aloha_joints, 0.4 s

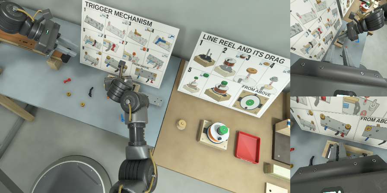R joints 44 2 -47 76 -48 -49 -125, 621 80 62, 46 48 -75, 72 -69 0, 5. L joints 46 51 -32 119 -70 -10 -99, 539 222 227, 44 -62 -65, -82 -57 0, 26. Torso joints 830. Base. Camera 309 -231 843, 37 18 -91, 61 -79 9
[0.803, 0.897, -0.556, 2.069, -1.214, -0.175, -1.724, 0.24, 0.763, 0.034, -0.812, 1.326, -0.831, -0.858, -2.179, 0.04, 0.830, 0.000, 0.000, 0.000]

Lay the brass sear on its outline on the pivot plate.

[0.803, 0.897, -0.556, 2.069, -1.214, -0.175, -1.725, 0.24, 0.758, 0.039, -0.824, 1.318, -0.808, -0.846, -2.193, 0.00, 0.831, 0.000, 0.000, 0.000]
